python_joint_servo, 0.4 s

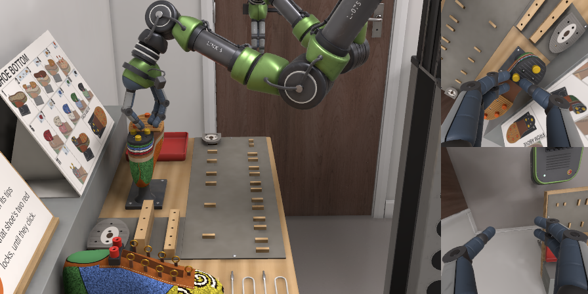R joints 42 -5 132 -30 -98 -142, 306 -491 243, 0 0 -100, 3 100 0, 65, tips 0 -41 145, 12 41 147, -12 40 147. L joints -24 22 91 -31 -91 -129, 596 50 210, -4 -3 -100, 82 56 -4, 15, tips 0 17 145, 12 -16 146, -12 -15 147. Torso joints 780. Base. Camera 424 1307 710, 0 -91 -41, -100 1 -1
right.servo_j([0.725, -0.088, 2.306, -0.517, -1.705, -2.475])
right.gripper.move(0.065)
right.move_thumb(0.000, -0.041, 0.145)
right.move_index(0.012, 0.041, 0.147)
right.move_middle(-0.012, 0.040, 0.147)
left.servo_j([-0.414, 0.387, 1.594, -0.541, -1.589, -2.245])
left.gripper.move(0.015)
left.move_thumb(0.000, 0.017, 0.145)
left.move_index(0.012, -0.016, 0.146)
left.move_middle(-0.012, -0.015, 0.147)
torso.move(0.780)
base.move(0.000, 0.000, 0.000)

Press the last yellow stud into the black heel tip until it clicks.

right.servo_j([0.724, -0.088, 2.305, -0.517, -1.705, -2.474])
right.move_index(0.012, 0.040, 0.147)
right.move_middle(-0.012, 0.041, 0.147)
left.servo_j([-0.438, 0.365, 1.612, -0.550, -1.599, -2.225])
left.move_thumb(0.000, 0.016, 0.145)
